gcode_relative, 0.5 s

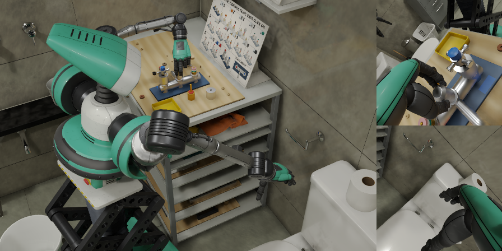R 362 -468 933, 0 0 -100, 100 0 0, 96, tips 15 -12 123, 21 106 124, 4 106 125, -13 107 122, -28 104 102. L 544 252 939, 0 0 -100, 59 81 0, 24, tips 15 -24 125, 24 -63 126, 6 -64 125, -10 -43 56, -22 -42 50. Base. Camera -406 -1041 2045, 45 59 -67, 77 -63 -4

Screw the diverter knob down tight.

T2 G91 G1 X0.3 Y-0.2 Z-0.5 A0.0 B0.0 C2.5 S29.6
T2 M100 (thumb) 0.1 21.7 5.3
T2 M100 (index) 2.5 -13.5 4.2
T2 M100 (middle) -0.4 -10.2 3.6
